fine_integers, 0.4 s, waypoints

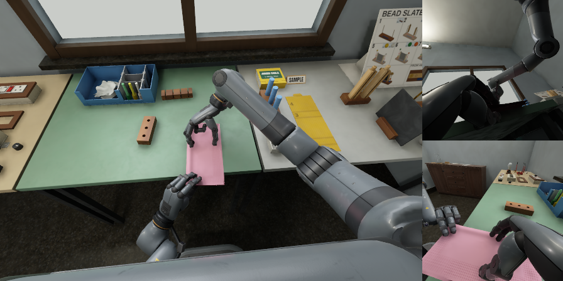R 497 -13 805, -52 -1 -85, 13 99 -9, 63, tips 17 7 123, 27 86 125, 6 86 124, -13 40 66. L 362 19 782, 70 -70 -15, -20 1 -98, 12, tips 17 -31 124, 25 -59 125, 6 -60 125, -13 -40 67. Base. Camera 120 -7 1363, 56 -5 -82, -9 -100 0
49735,-1275,80459,-2056,-25837,670,6334,1668,653,12344,2716,8641,12491,560,8634,12380,-1311,4029,6646,36237,1887,78215,-9386,18881,-17187,1167,1658,-3129,12393,2459,-5926,12497,560,-5966,12450,-1311,-4035,6668,0,0,0

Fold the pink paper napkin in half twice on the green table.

49748,-1316,79990,-2097,-25820,740,6384,1657,658,12348,2674,8661,12490,560,8725,12430,-1331,4027,6656,36195,1866,78418,-9401,18880,-17184,452,1660,-3553,12396,2448,-5809,12399,560,-5738,12456,-1311,-3935,6668,0,0,2
